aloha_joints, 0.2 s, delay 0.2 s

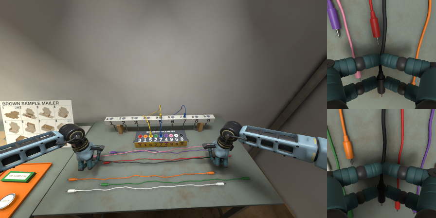R joints 91 64 -111 107 -94 69 -135, 443 -282 836, 0 5 -100, 100 -3 0, 0, tips 19 -5 108, 19 7 108, -19 11 107, -19 -11 107. L joints 86 70 -105 101 -93 71 -149, 451 345 836, 0 -5 -100, -100 1 0, 0, tips 19 5 108, 19 -7 108, -19 -11 107, -19 10 107. Torso joints 678. Base. Camera 141 -3 1394, 81 -3 -59, -3 -100 0
[1.507, 1.223, -1.830, 1.764, -1.615, 1.235, -2.609, 0.00, 0.019, 0.005, 0.108, 0.019, -0.007, 0.108, -0.019, -0.011, 0.107, -0.019, 0.010, 0.107, 1.595, 1.116, -1.942, 1.869, -1.632, 1.199, -2.358, 0.00, 0.019, -0.005, 0.108, 0.019, 0.007, 0.108, -0.019, 0.011, 0.107, -0.019, -0.011, 0.107, 0.678, 0.000, 0.000, 0.000]

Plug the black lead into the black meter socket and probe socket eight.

[1.564, 1.283, -1.709, 1.757, -1.356, 1.299, -2.666, 0.00, 0.019, -0.003, 0.102, 0.019, 0.005, 0.098, -0.019, -0.001, 0.099, -0.019, 0.000, 0.099, 1.684, 1.227, -1.825, 1.872, -1.453, 1.285, -2.332, 0.00, 0.019, 0.003, 0.102, 0.019, -0.006, 0.098, -0.019, 0.001, 0.100, -0.019, -0.001, 0.099, 0.678, 0.000, 0.000, 0.000]
